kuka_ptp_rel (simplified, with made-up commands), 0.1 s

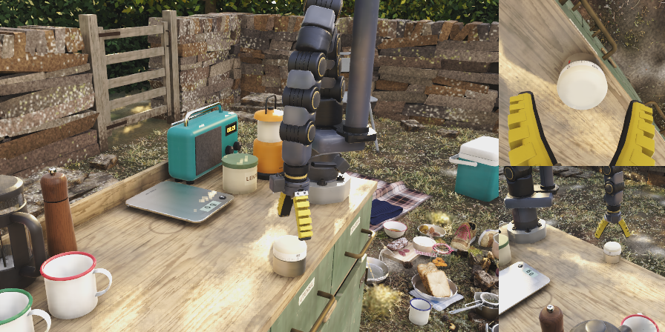R joints -53 15 -8 27 25 10 42, 205 335 97, -1 1 -100, 0 100 1, 72. Camera 528 1092 500, -28 -90 -34, -96 29 1

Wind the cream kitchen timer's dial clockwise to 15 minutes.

PTP_REL {A1 0.24, A2 0.41, A3 0.16, A4 -0.05, A5 -0.15, A6 -0.36, A7 -0.31}
GRIP(70.8)
